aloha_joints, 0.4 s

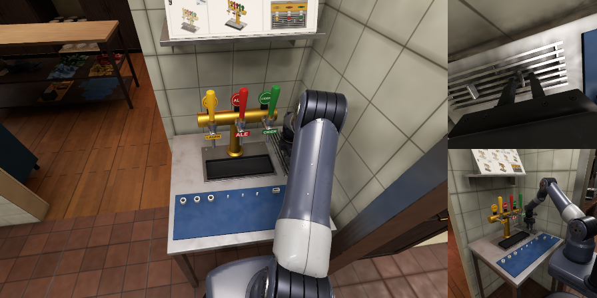R joints 21 63 63 -8 51 74, 589 -232 31, 0 -12 -99, -100 0 0, 30. Torso joints 511. Base. Head -8 47. Camera 20 142 756, 67 -9 -74, -13 -99 0
[0.372, 1.106, 1.097, -0.143, 0.894, 1.289, 0.28, 0.511, 0.000, 0.000, 0.000, -0.132, 0.827]

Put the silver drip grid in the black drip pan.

[0.371, 1.108, 1.096, -0.144, 0.894, 1.289, 0.01, 0.511, 0.000, 0.000, 0.000, -0.132, 0.827]
